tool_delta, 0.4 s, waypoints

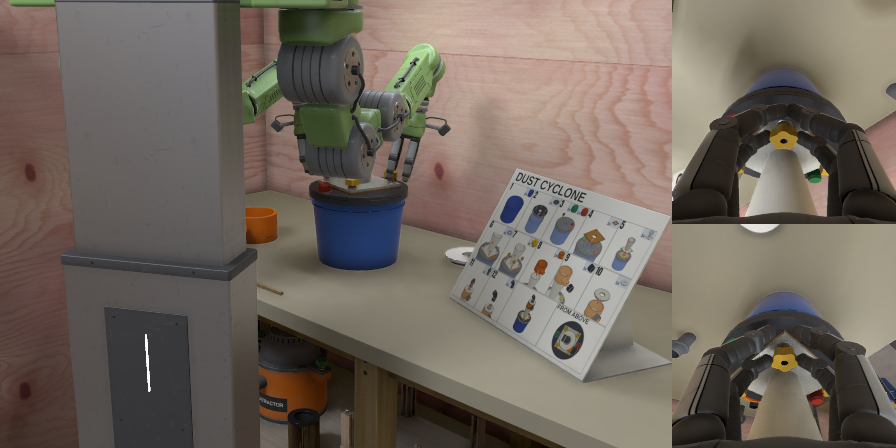R 147 380 1831, -20 98 4, -19 0 -98, 16, tips 19 -16 146, 18 16 146, -18 22 147, -18 -21 147. L -39 384 1870, 20 98 -4, 21 0 98, 0, tips 18 9 141, 18 -3 139, -18 -20 146, -18 21 146. Base. Camera 594, 0 27 96, 100 0 0

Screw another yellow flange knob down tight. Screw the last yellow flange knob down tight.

R494514501520500595501t500495500i500503500m500499499r500501499 L494514500519500592502t500509503i500489504m500508497r500491497 B500500500
